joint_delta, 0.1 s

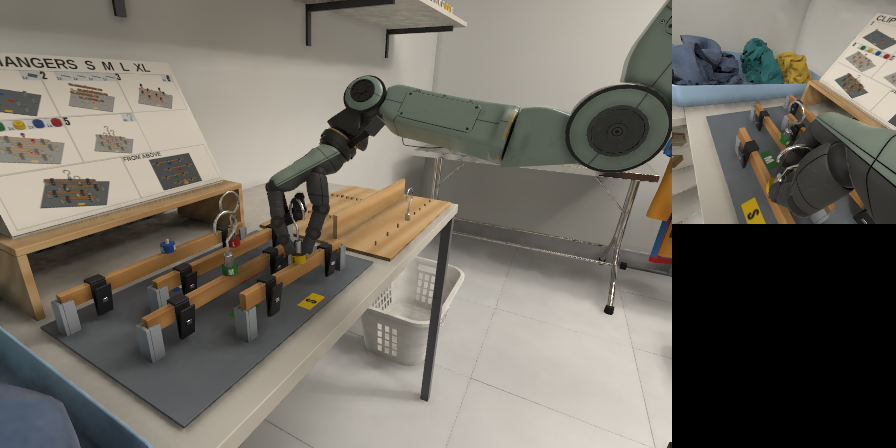R joints -6 16 83 36 -78 -33, 596 204 104, -21 23 -95, 72 70 1, 0, tips 21 42 149, 22 68 150, 9 54 75, -14 52 68. Torso joints 744. Base. Camera 220 607 346, 56 -75 -36, -80 -60 2

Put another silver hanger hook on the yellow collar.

R499496502497501499501t501513496i502488496m500500501r500500501 B500500500
